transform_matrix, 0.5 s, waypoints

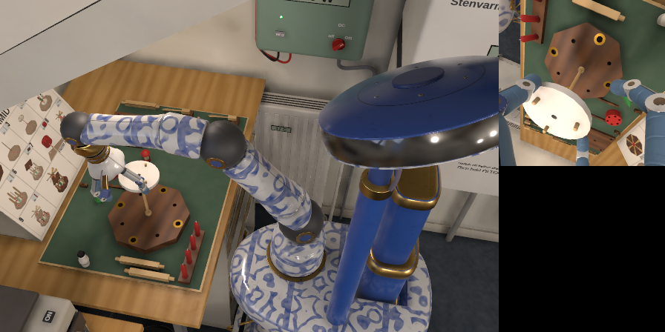R 518 -20 1011, -16 -18 -97, 97 -19 -12, 101, tips 0 -63 146, 41 24 146, -56 34 146. Base. Camera 52 721 2062, 12 -63 -77, -98 -19 0
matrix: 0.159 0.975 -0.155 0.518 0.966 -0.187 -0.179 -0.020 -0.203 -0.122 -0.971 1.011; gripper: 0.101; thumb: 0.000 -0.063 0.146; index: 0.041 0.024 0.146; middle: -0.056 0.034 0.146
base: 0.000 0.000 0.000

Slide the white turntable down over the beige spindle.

matrix: 0.156 0.973 -0.170 0.518 0.963 -0.188 -0.191 -0.020 -0.218 -0.134 -0.967 1.003; gripper: 0.070; thumb: 0.000 -0.049 0.147; index: 0.032 0.019 0.146; middle: -0.038 0.019 0.146
